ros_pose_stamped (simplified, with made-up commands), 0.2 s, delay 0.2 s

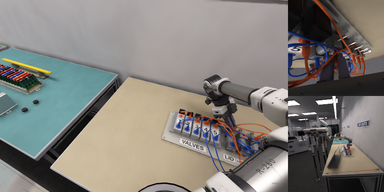R 717 -213 76, -35 -63 -69, 87 -49 0, 10. Base. Camera 245 33 593, 67 29 -69, 39 -92 0
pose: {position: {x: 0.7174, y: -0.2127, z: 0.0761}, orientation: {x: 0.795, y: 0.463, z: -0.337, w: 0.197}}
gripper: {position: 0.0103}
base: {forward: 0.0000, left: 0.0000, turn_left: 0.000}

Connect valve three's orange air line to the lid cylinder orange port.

pose: {position: {x: 0.7178, y: -0.2135, z: 0.0680}, orientation: {x: 0.795, y: 0.463, z: -0.337, w: 0.197}}
gripper: {position: 0.0003}
base: {forward: -0.0001, left: 0.0000, turn_left: 0.000}
